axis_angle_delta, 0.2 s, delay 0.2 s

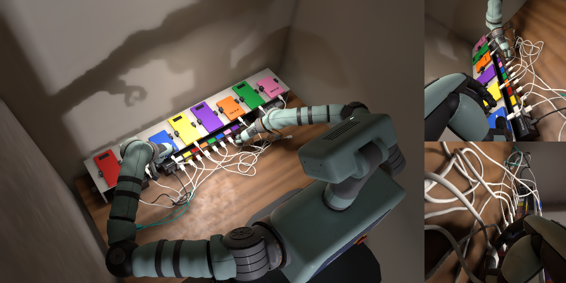R 509 -136 830, 51 8 -85, -2 100 7, 5, tips 15 26 91, 15 50 92, 5 38 52. L 473 228 1043, 9 2 -100, -26 97 0, 9, tips 15 -24 90, 14 -55 92, 5 -36 62. Base. Camera -86 446 2074, 44 -32 -84, -56 -83 2

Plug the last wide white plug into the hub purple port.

right position: 0.5 0.1 0.1; gripper: 0.0; thumb: 0.1 0.6 -0.2; index: 0.1 -0.7 -0.3; middle: 0.0 0.0 0.0
left position: 0.0 0.0 0.0; gripper: 0.9; thumb: 0.0 0.0 0.0; index: 0.0 0.0 0.0; middle: 0.0 0.0 0.0
base: 0.0 0.0 0.0
